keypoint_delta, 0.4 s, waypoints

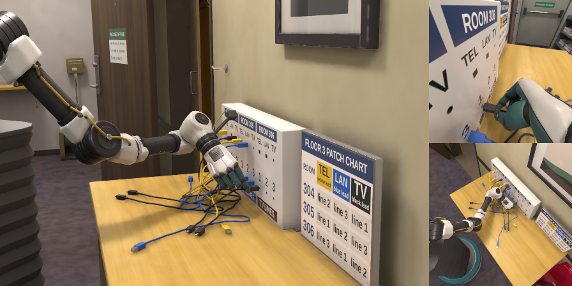R 75 428 1549, 53 84 8, 16 0 -99, 0, tips 13 40 123, 16 55 126, 6 44 70, -10 40 62, -21 39 56. Base. Camera 496, 0 19 98, 100 2 0

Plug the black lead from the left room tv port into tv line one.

R512499506503498504505498496t506532482i507465479m500500495r500501495l500501497 B500500500
